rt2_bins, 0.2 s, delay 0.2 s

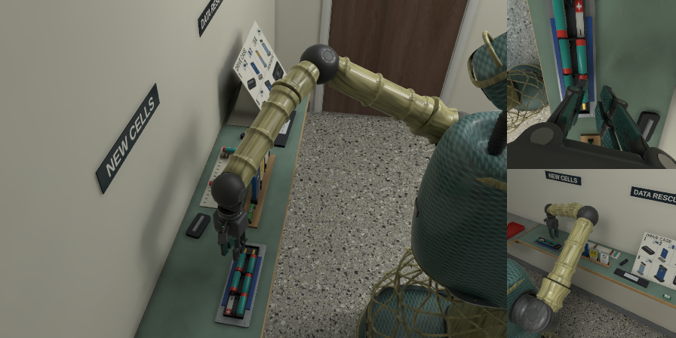R 724 228 937, 0 0 -100, 94 -35 0, 26. Base. Camera 512 1038 1981, 13 -73 -67, -99 -16 -2

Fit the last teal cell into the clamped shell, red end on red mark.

0 140 92 128 128 127 106 197 128 128 128
